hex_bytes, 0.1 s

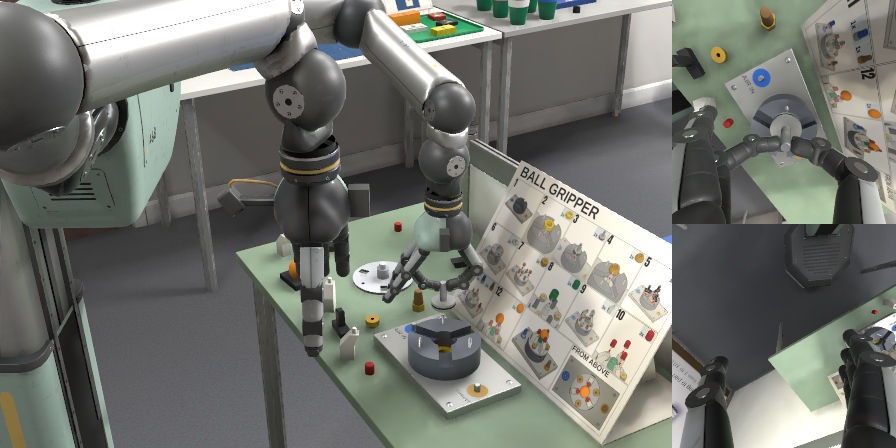R -41 502 792, 0 100 0, 5 0 100, 126, tips 0 -75 145, 23 74 147, 0 74 147, -23 74 147. L 140 769 1226, 0 100 -1, 100 0 -6, 7, tips 0 15 128, 23 -81 144, 0 -10 130, -23 -89 140. Base. Camera 897, -2 46 89, 100 4 0

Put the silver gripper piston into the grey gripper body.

7FF7FB80280080080000080080080080080080080080080080080080078C7FD87F800800800FFF800800800800800800800800800800800800800800800
